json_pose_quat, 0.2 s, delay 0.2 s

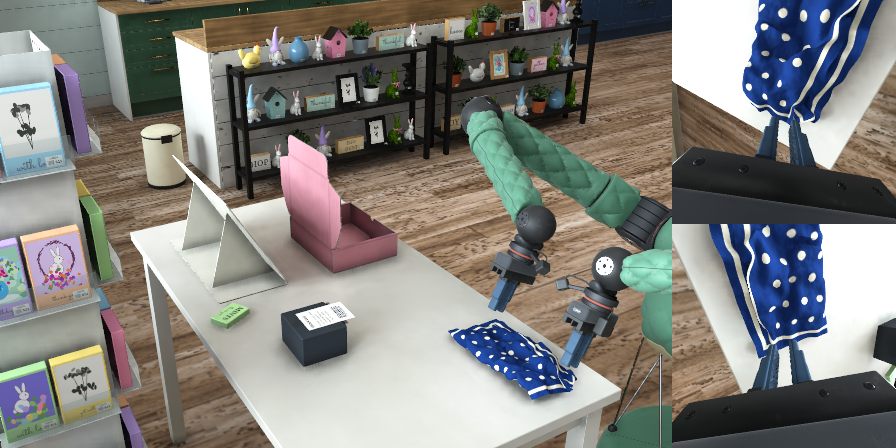R 675 -92 60, 46 4 -88, 88 12 47, 16. L 666 151 59, 45 5 -89, -88 -11 -45, 16. Base. Camera 1583 1092 954, -36 -83 -42, -91 40 -2
{"right": {"position": [0.675, -0.092, 0.060], "rotation": [0.165, 0.640, 0.730, 0.174], "gripper": 0.016}, "left": {"position": [0.666, 0.151, 0.059], "rotation": [0.172, -0.729, 0.644, -0.156], "gripper": 0.016}, "base": [0.000, 0.000, 0.000]}

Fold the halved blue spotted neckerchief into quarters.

{"right": {"position": [0.664, -0.065, 0.099], "rotation": [0.162, 0.471, 0.857, 0.131]}, "left": {"position": [0.745, 0.142, 0.099], "rotation": [0.129, -0.865, 0.479, -0.080]}}
